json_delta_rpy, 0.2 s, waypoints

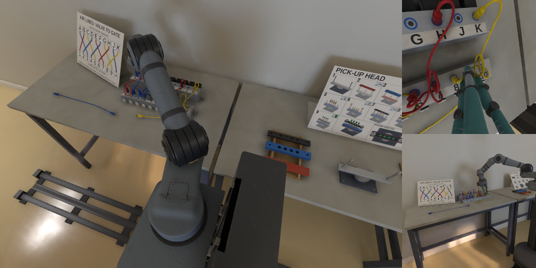R 309 -539 64, -39 -22 -90, -77 -46 44, 22. Base. Camera -36 101 797, 19 -54 -82, -95 -32 0

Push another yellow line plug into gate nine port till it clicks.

{"arm": {"position": {"x": -0.6, "y": -1.3, "z": 2.0}, "rotation": {"roll": 4.7, "pitch": -7.4, "yaw": -0.8}}, "base": {"forward": -0.1, "left": 0.0, "turn_left": 0.0}}
